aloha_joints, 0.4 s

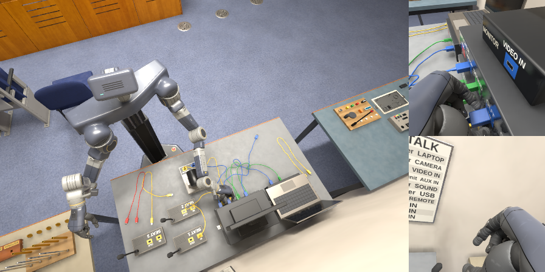R joints 73 58 -24 121 35 -106 39, 413 -470 478, 46 -3 -89, 61 -72 34, 17, tips 15 25 125, 15 69 126, 7 43 75, -10 40 66, -22 39 60. L joints 1 48 -48 47 -14 -67 127, 709 123 126, 54 -20 -82, -34 -94 0, 16, tips 14 -26 124, 15 -69 126, 6 -43 72, -10 -41 65, -22 -40 58. Torso joints 710. Base. Camera 745 -112 1477, -32 28 -90, 66 75 0
[0.023, 0.843, -0.842, 0.814, -0.240, -1.170, 2.209, 0.16, 0.014, -0.026, 0.124, 0.015, -0.069, 0.126, 0.006, -0.043, 0.072, -0.010, -0.041, 0.065, -0.022, -0.040, 0.058, 1.271, 1.017, -0.426, 2.108, 0.615, -1.854, 0.672, 0.17, 0.015, 0.025, 0.125, 0.015, 0.069, 0.126, 0.007, 0.043, 0.075, -0.010, 0.040, 0.066, -0.022, 0.039, 0.060, 0.710, 0.000, 0.000, 0.000]

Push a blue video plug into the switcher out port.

[0.085, 0.769, -0.855, 0.943, -0.271, -1.214, 2.188, 0.16, 0.015, -0.026, 0.124, 0.015, -0.068, 0.126, 0.006, -0.043, 0.074, -0.010, -0.040, 0.066, -0.021, -0.039, 0.060, 1.270, 1.017, -0.427, 2.107, 0.614, -1.852, 0.671, 0.18, 0.015, 0.025, 0.125, 0.015, 0.069, 0.125, 0.006, 0.043, 0.075, -0.010, 0.040, 0.066, -0.021, 0.039, 0.060, 0.710, 0.000, 0.000, 0.000]
